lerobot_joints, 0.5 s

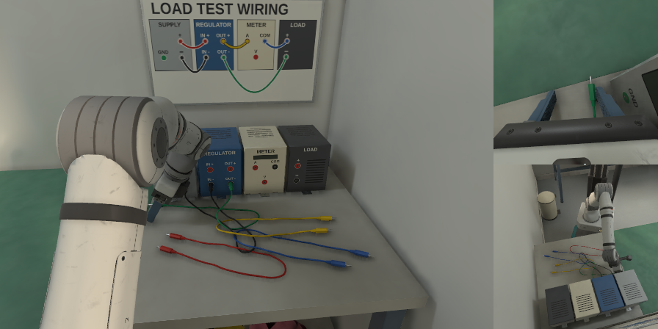R joints -17 34 84 33 65 -103, 604 281 15, -13 48 -87, 97 26 0, 69. Torso joints 268. Base. Camera 54 -167 480, 84 30 -45, 34 -94 1
{"j1.pos": -16.8, "j2.pos": 33.8, "j3.pos": 84.3, "j4.pos": 33.4, "j5.pos": 65.0, "j6.pos": -103.4, "grip.pos": 63, "t1.pos": 268.1, "forward.pos": 0.0, "left.pos": 0.0, "turn_left.pos": 0.0}

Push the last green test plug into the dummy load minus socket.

{"j1.pos": -16.9, "j2.pos": 33.9, "j3.pos": 84.4, "j4.pos": 33.1, "j5.pos": 65.2, "j6.pos": -103.1, "grip.pos": 2, "t1.pos": 267.9, "forward.pos": -0.1, "left.pos": 0.0, "turn_left.pos": 0.0}
